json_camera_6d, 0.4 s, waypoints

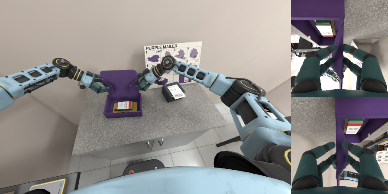R -50 -69 583, -76 43 48, 7 79 -61, 13, tips 18 -17 128, 19 12 130, -19 20 128, -19 -15 130. L -227 -59 576, 76 35 54, -7 -79 61, 11, tips 18 17 128, 19 -11 129, -19 -19 128, -19 15 129. Base. Camera 570, 0 -61 -79
{"right": {"position": [-0.050, -0.069, 0.583], "rotation": [0.644, 0.431, 0.632, 0.067, 0.792, -0.607], "gripper": 0.013, "thumb": [0.018, -0.017, 0.128], "index": [0.019, 0.012, 0.130], "middle": [-0.019, 0.020, 0.128], "ring": [-0.019, -0.015, 0.130]}, "left": {"position": [-0.227, -0.059, 0.576], "rotation": [-0.641, 0.505, 0.578, -0.069, -0.788, 0.611], "gripper": 0.011, "thumb": [0.018, 0.017, 0.128], "index": [0.019, -0.011, 0.129], "middle": [-0.019, -0.019, 0.128], "ring": [-0.019, 0.015, 0.129]}, "base": [0.000, 0.000, 0.000]}

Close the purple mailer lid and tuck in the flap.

{"right": {"position": [-0.022, -0.065, 0.581], "rotation": [0.645, 0.428, 0.633, 0.068, 0.793, -0.605], "gripper": 0.046, "thumb": [0.018, -0.031, 0.132], "index": [0.019, 0.030, 0.131], "middle": [-0.019, 0.046, 0.131], "ring": [-0.019, -0.032, 0.131]}, "left": {"position": [-0.250, -0.054, 0.571], "rotation": [-0.642, 0.504, 0.578, -0.069, -0.788, 0.611], "gripper": 0.036, "thumb": [0.018, 0.025, 0.130], "index": [0.019, -0.025, 0.130], "middle": [-0.019, -0.039, 0.131], "ring": [-0.019, 0.027, 0.131]}, "base": [0.000, 0.000, 0.000]}
